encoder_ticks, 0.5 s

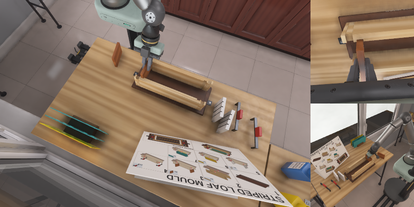R joints -19 29 40 117 -55 42 98, 384 350 112, 33 0 -94, 1 100 0, 11. Torso joints 542. Base. Camera 720 532 701, -31 -12 -94, -40 92 1
1826,2375,2502,3382,1417,2527,3159,11,542,0,0,2048

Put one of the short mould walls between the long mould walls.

1803,2416,2475,3394,1347,2501,3227,0,542,0,0,2048
